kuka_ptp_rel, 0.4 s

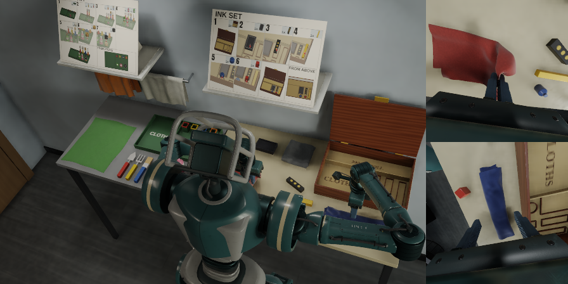R joints 110 86 -124 122 84 -78 -54, 336 -381 112, 0 0 -100, 100 0 0, 73. L joints 60 25 -78 113 64 -96 81, 357 38 74, 1 -6 -100, -4 -100 6, 5. Torso joints 429. Base. Camera -568 -419 1512, 56 36 -75, 39 -91 -15

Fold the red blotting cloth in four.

R: PTP_REL {A1 0.02, A2 0.00, A3 0.02, A4 0.08, A5 -0.02, A6 -0.04, A7 0.09}
L: PTP_REL {A1 -0.60, A2 3.72, A3 1.99, A4 2.14, A5 1.50, A6 1.86, A7 -1.98}
L: GRIP(6.4)
